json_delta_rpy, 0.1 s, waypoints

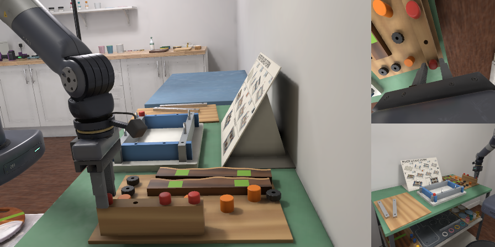R 509 -250 83, 0 0 -100, 1 -100 0, 33. Base. Camera 736 -790 379, -12 95 -28, 99 11 -7

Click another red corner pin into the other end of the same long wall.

{"arm": {"position": {"x": 0.3, "y": 0.7, "z": 0.6}, "rotation": {"roll": -0.1, "pitch": 0.2, "yaw": -0.1}, "grip": 0.00}, "base": {"forward": -0.2, "left": -0.8, "turn_left": 0.0}}
